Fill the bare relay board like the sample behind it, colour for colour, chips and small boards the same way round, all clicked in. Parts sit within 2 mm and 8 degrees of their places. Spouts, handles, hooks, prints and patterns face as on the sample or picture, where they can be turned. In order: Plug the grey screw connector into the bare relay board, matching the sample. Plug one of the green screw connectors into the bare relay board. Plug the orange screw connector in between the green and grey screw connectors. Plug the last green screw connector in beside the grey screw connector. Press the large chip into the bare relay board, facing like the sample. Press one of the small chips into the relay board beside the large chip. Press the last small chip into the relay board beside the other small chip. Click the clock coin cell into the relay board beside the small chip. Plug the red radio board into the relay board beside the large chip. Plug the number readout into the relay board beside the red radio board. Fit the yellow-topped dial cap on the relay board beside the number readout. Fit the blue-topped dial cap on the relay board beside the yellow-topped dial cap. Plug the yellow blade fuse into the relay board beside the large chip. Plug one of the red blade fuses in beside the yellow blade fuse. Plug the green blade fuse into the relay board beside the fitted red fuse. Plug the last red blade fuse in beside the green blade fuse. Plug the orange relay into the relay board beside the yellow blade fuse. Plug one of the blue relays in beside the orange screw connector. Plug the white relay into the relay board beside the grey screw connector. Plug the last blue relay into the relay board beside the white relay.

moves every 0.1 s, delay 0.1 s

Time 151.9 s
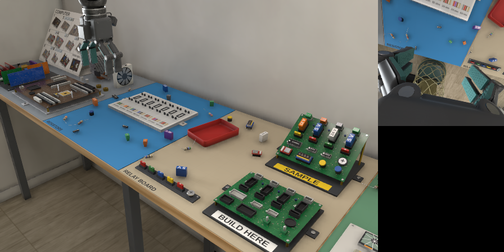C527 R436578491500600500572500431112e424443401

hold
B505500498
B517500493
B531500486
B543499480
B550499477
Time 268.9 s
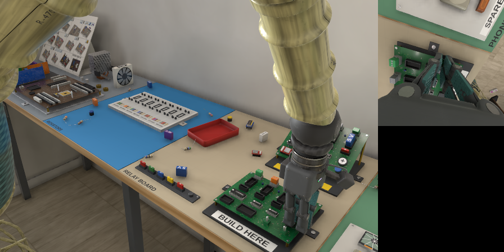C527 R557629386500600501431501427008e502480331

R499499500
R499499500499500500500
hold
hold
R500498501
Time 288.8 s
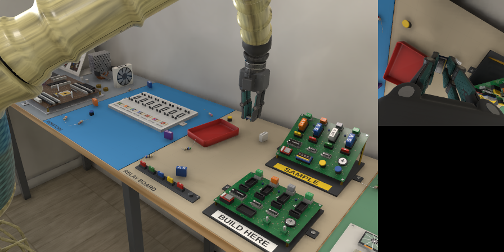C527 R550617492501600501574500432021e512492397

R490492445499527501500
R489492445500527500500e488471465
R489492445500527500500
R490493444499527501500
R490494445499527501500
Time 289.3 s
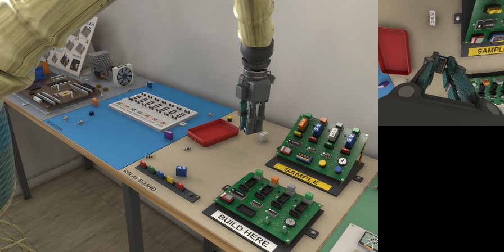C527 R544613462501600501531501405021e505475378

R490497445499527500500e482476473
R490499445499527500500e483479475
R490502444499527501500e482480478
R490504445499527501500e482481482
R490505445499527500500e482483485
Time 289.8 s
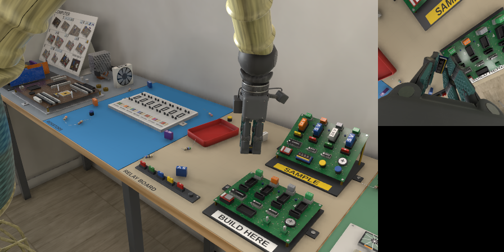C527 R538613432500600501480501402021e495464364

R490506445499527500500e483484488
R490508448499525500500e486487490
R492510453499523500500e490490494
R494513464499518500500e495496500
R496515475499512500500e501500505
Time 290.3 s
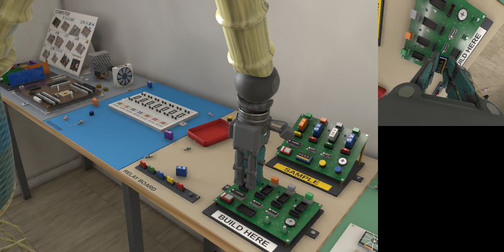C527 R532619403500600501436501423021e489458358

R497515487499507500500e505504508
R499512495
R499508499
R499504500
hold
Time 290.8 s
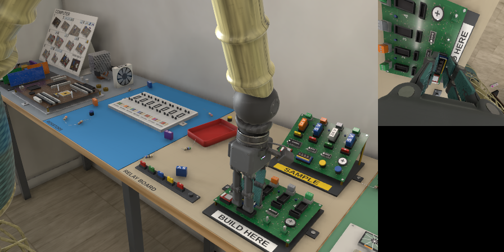C527 R531624399500600500431500428021e491460361

hold
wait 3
R500501500
R501503500
R501504500
R500503501500501500500
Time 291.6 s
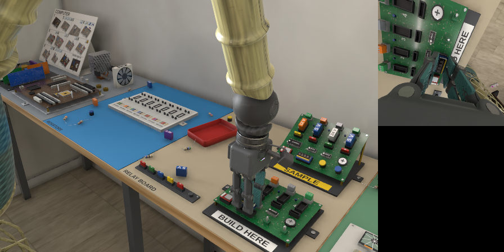C527 R532626399500600500431500428021e492461362

R499503501
R499503500
R498502500
hold
R499502499
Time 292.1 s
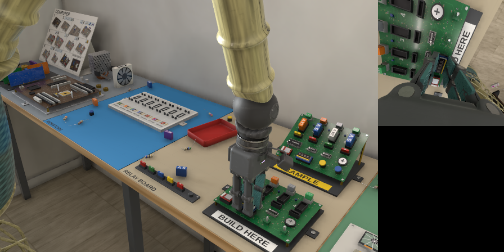C527 R532627399500600500430500428021e492461363

R501502498
R501502500
R500502502
R500504502500499500500
R499503500500498500500
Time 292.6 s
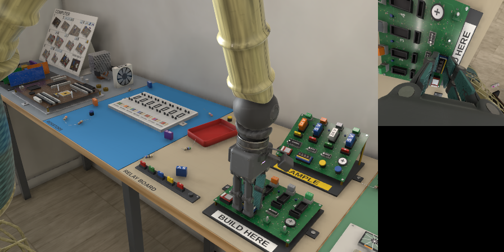C527 R532628399500600500431500428021e493462363

hold
hold
hold
R499508500
R499514500500501500500
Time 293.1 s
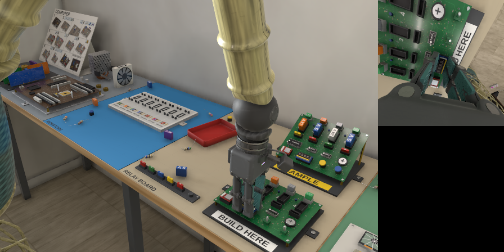C527 R532628399500600500432500427021e494462363

R499515500500502500500
hold
R499510500
R499503500
R499500500
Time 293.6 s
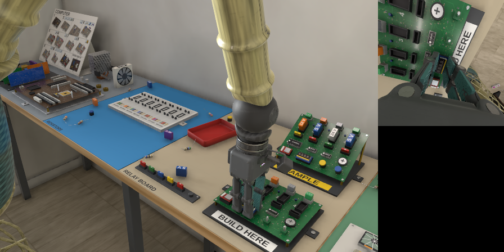C527 R532628399500600501431501428021e493462363

R499498500
hold
R500498501
hold
hold
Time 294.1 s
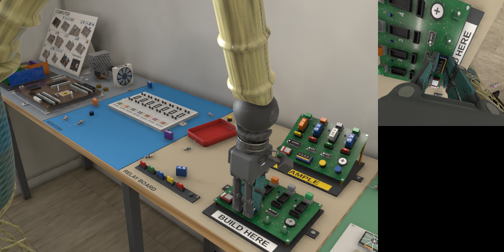C527 R532628399500600500431500428021e493462364

R499497500500500500510
R499497500500500500505
hold
hold
hold
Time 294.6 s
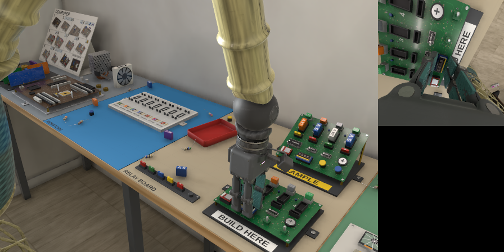C527 R532627399500600500431500428026e493461363

hold
hold
R500498500e500500497
R500494501e497497495
R500488502e493494493
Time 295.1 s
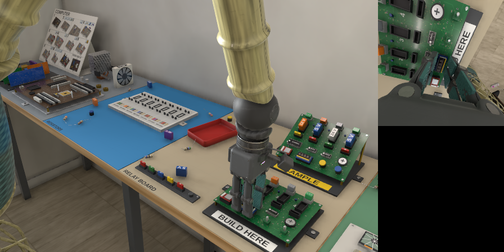C527 R532626399500600500431500428026e492461362

R500483506500498500500e491492493
R500480513500496500500e491492494
R502480524499493500504e494494500
R504484535500490500500
R504489545500488500500
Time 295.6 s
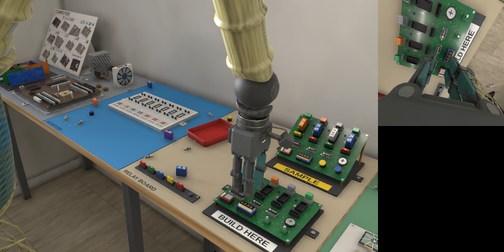C527 R533616409500600500439500421030e489458361

R504493551500486500500
R505495555500485500500e512511522
R506496556500484500500e514513521
R506498555501484500500
R505499556501484500500
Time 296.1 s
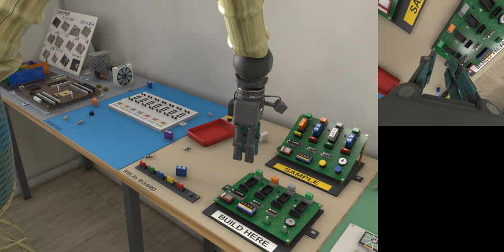C527 R536614438500600499463499407030e495463375

R505500557501484500500
R505502556501484500500e514520528
R505504555501484500500e514522528
R506505555501484500500e513523530
R505505556501484500500e511524532
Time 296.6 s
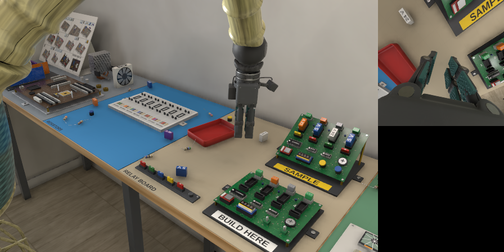C527 R540615469500600499493499400030e502474392

R505505556501484499500e510525532
R505505556501485499500e508526533
R506505555501485500500e507527534
R506506555501484500500e506529535
R506507556501484499500e504530536
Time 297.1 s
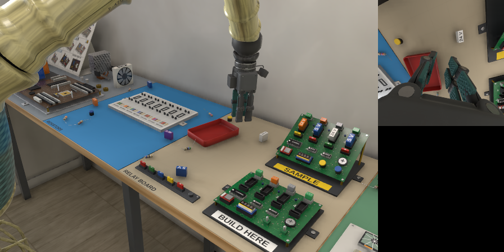C527 R543618500500600500523500403030e506489411

R505508554501484499500e503532536
R505508552501485500500
R505510546501487500500
R504511537500489499500
R503510526501492499500
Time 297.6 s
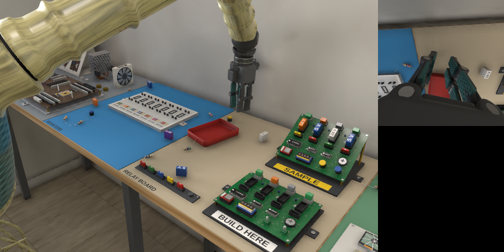C527 R546623527500600499550500413030e506506430

R502509516501496499500
R501506508
R500504503
hold
R500500499500499500500
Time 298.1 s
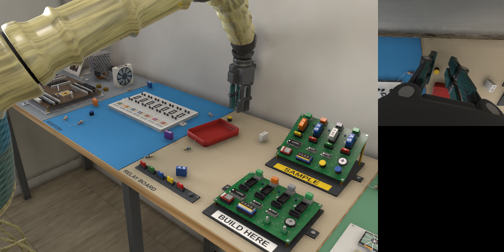C527 R546626531500600500552500414030e506510434

hold
hold
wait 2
R499500499
R497501498
R492504496
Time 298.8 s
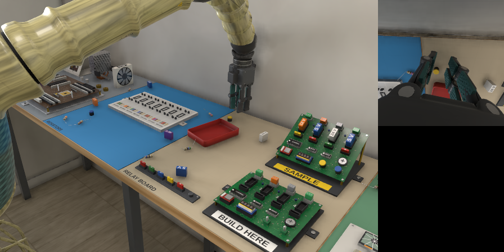C527 R546626530500600500552500415030e506510433

R488507495e502498495
R488510495e502500496
R492513496
R495513498
R498511500
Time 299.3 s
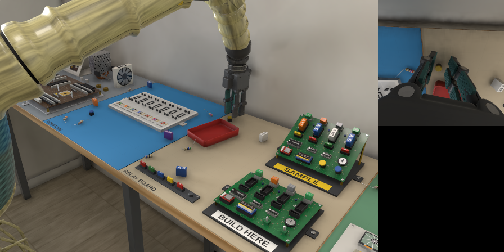C527 R541631528500600500552500415030e506510433

R499507500
R500503500
R500500500
R500499500500500500479
hold
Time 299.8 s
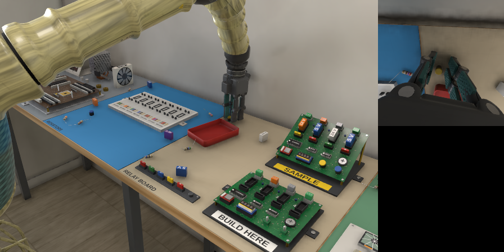C527 R541634528500600500552500415024e506512433

hold
hold
hold
hold
R499498500
R499495500
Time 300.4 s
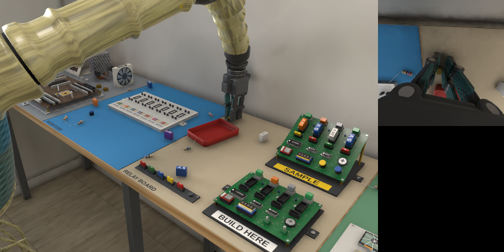C527 R541633528500600500552500415015e506511433

R500487499
R500480497
R500475490500501500500
R500474480
R501478466500502500500e505474468
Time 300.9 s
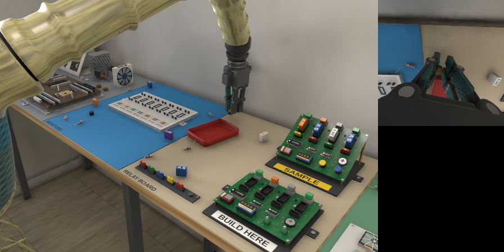C527 R541621522501600500551500414015e505502428

R502485455500503500500e508475461
R503490449500503501500e507476458
R502492446499503501500e505477457
R502493444499503500500e504479456
R502493444499503500500
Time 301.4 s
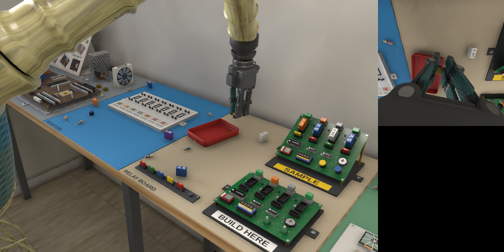C527 R542617493501600501546500411015e508489404

R502493444500503501500
R502493444499503501500
R502493443499503500500e499485455
R502493444499503500500e498487453
R503494444499503500500e496488454
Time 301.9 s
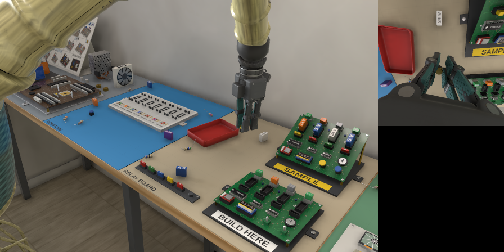C527 R543613462500600501541501409015e508479379

R503495444499503500500e495490455
R502497444499503500500e494492455
R502500444499503500500e493494455
R503502444499503500500e492496456
R503503443499503500500e491497457
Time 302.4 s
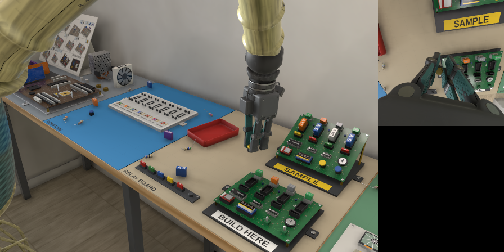C527 R544613434500600501536501407015e504475353

R503504443499503500500e491499457
R502505444499504500500e490501458
R503507444499504500500e489502460
R503507445499503500500e488502462
R502509451499502500500e490503468
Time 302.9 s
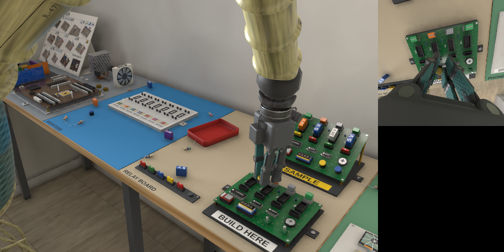C527 R544617401500600501530501405015e498476329

R502510460499502500500e493504476
R502511474e497504487
R501510486e500503495
R501507494e502502501
R500503498499501499500e502501502
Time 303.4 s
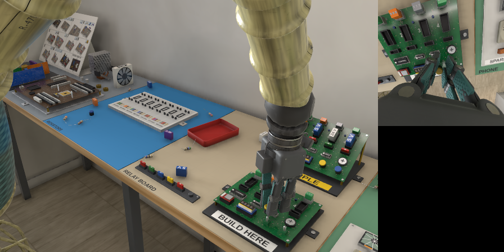C527 R545622391500600501529501404015e496478321

Re501500502
R499500501500500500500
hold
R500500500
hold
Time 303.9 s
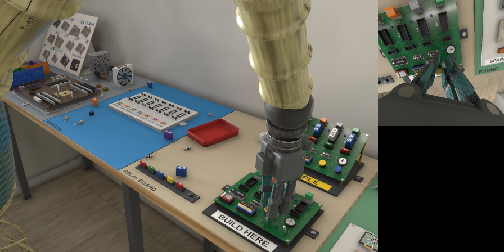C527 R545622390500600500528500404015e497479321

hold
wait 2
R499501501
R499503501
R500503501
R500502500
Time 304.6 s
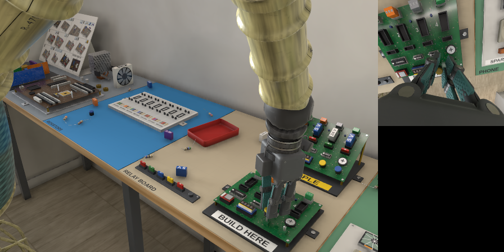C527 R545623391500600500528500404015e497479322

R500502500
R499503500
R499502500
R499501499
R500500500
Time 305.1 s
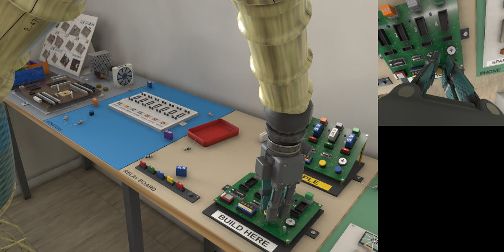C527 R545625390500600500528500404015e498479322

R501500501
R500500502
R499501502
R499504501500498500500
R500506500500497500500
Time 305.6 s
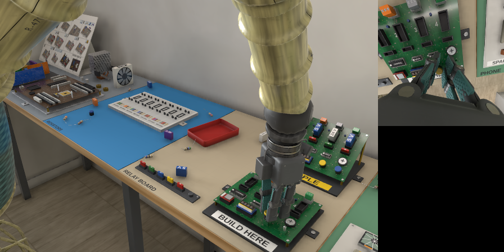C527 R545625391500600500529500404015e499480323

R500504500500498500500
hold
hold
R499506500500502500500
R499511500500503500500
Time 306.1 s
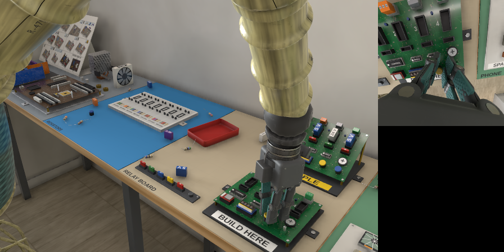C527 R545626391500600500531500405015e499481324

R500512500
hold
R500508500e501504499
R500503500e499501497
R500500500
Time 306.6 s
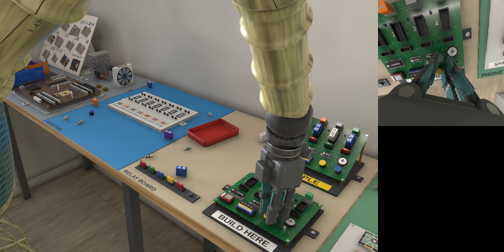C527 R545627391499600500529500404015e499481323

R500498500
R500497500500501499500
hold
hold
R499499500500500500500
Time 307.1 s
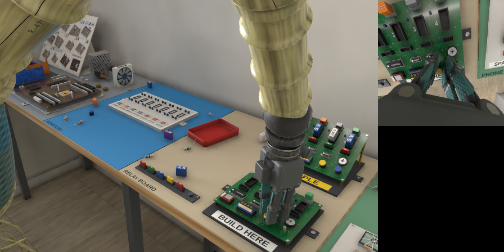C527 R545627391500600500529500404015e499480323

hold
hold
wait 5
R499499500500500500510
hold
hold
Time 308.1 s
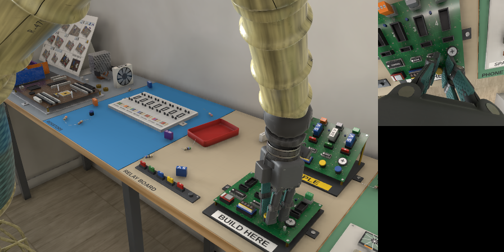C527 R545627391500600500529500404026e499480323

hold
hold
R500497500
R500493501500501500500
R499487502
R496483504
